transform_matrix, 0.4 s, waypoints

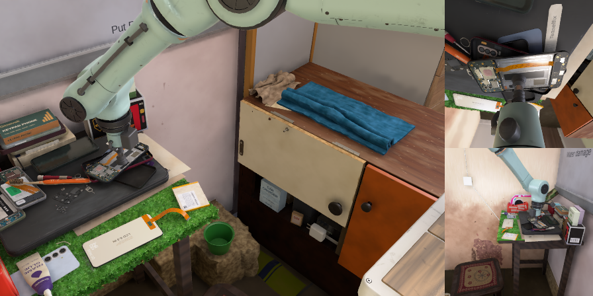R 931 178 39, 0 0 -100, 43 -91 0, 0. Camera 287 479 616, 58 -53 -62, -67 -74 1
matrix: 0.905 0.425 -0.001 0.931 0.425 -0.905 0.000 0.178 0.000 -0.001 -1.000 0.039; gripper: 0.000

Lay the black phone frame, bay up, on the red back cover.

matrix: 0.905 0.425 -0.001 0.931 0.425 -0.905 0.000 0.178 -0.001 -0.001 -1.000 0.038; gripper: 0.040
